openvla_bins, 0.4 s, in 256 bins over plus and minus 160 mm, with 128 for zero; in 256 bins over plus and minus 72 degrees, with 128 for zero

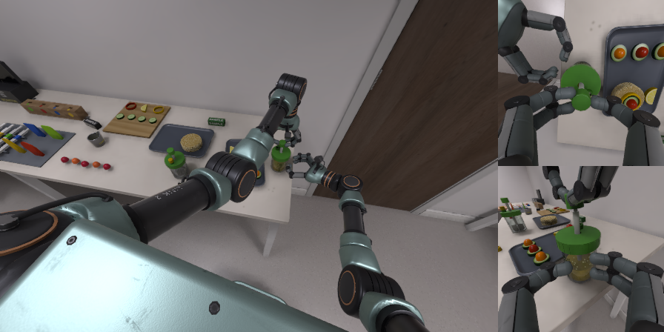R 169 -17 775, -70 -39 59, 69 -58 44, 22, tips 0 -20 129, 12 19 130, -12 19 130. L 129 -83 738, 3 60 80, -99 -6 8, 18, tips 0 20 129, 12 -15 131, -12 -15 130. Base. Head 20 53. Camera 684, 0 -60 -80

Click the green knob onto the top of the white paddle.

128 128 128 128 128 128 43 128 128 128 128 128 128 128 128 128 128 132 133 128 128 128 5 128 127 128 128 129 128 128 129 128 128 128 128 128 128
